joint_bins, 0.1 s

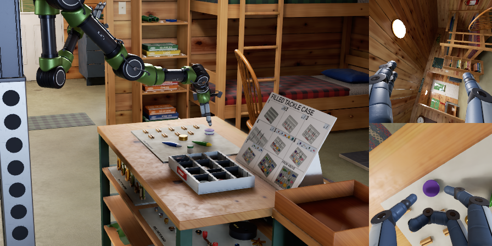R joints -12 36 50 32 -55 114, 726 -44 69, 17 -6 -98, -44 -90 -2, 25, tips 0 -36 145, 12 35 147, -12 -22 98. L joints 48 -7 144 1 -70 0, 410 588 478, 64 71 29, 19 22 -96, 126, tips 0 75 145, 12 -74 147, -12 -74 147. Torso joints 731. Base. Camera -249 -2288 718, 35 90 -26, 93 -36 1

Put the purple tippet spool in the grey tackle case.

128 129 123 130 132 125 51 128 128 128 128 128 128 128 128 128 128 128 128 128 128 128 255 128 128 128 128 128 128 128 128 128 128 128 128 128
